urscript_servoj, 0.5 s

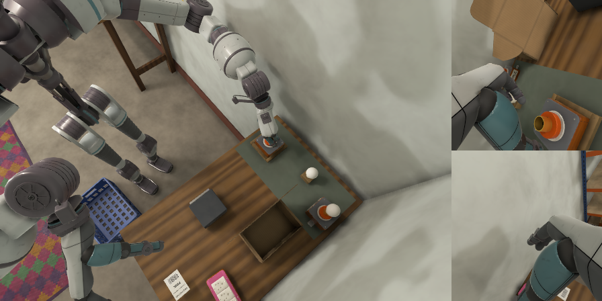R joints 95 61 -71 127 -135 107 -20, 661 -308 539, 77 19 -61, 7 -97 -21, 119, tips 21 -14 152, 30 130 154, 6 130 155. L joints 44 52 -42 99 50 -53 -20, 729 322 134, 28 26 -92, -67 74 1, 52, tips 21 -9 153, 22 -107 155, 9 -54 92. Torso joints 563. Base. Camera 779 -163 1083, -18 31 -93, 87 50 0
servoj([1.6574, 1.0654, -1.2341, 2.2210, -2.3568, 1.8640, -0.3453]) # right
rq_move(0) # right
set_thumb([0.021, -0.014, 0.152]) # right
set_index([0.030, 0.130, 0.154]) # right
set_middle([0.006, 0.130, 0.155]) # right
servoj([0.7627, 0.9020, -0.7410, 1.7218, 0.8720, -0.9232, -0.3538]) # left
rq_move(145) # left
set_thumb([0.021, -0.009, 0.153]) # left
set_index([0.022, -0.107, 0.155]) # left
set_middle([0.009, -0.054, 0.092]) # left
set_torso([0.563])
set_base([0.000, 0.000, 0.0000])

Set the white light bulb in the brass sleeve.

servoj([1.6579, 1.0656, -1.2337, 2.2219, -2.3564, 1.8645, -0.3451]) # right
servoj([0.8089, 0.7794, -0.6471, 1.5879, 0.8366, -1.1070, 0.0520]) # left
rq_move(144) # left
set_middle([0.009, -0.054, 0.093]) # left
